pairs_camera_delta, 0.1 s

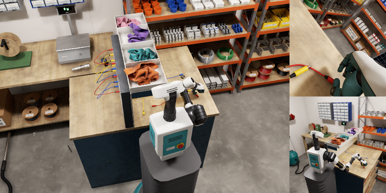R 433 -27 2263, 10 69 72, 84 -44 30, 8, tips 18 31 106, 18 64 107, 7 44 74, -10 41 66, -21 39 59. Base. Camera 1691, -3 -68 -73

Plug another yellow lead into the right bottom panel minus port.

position x=+1 y=+1 z=-1 grip=+1 thumb thumb_x=+0 thumb_y=+0 thumb_z=+0 index index_x=+0 index_y=+0 index_z=+0 middle middle_x=+0 middle_y=+0 middle_z=-1 ring ring_x=+0 ring_y=+0 ring_z=+0 little little_x=+0 little_y=+0 little_z=+0 | base forward=+0 left=+0 turn_left=+0.0
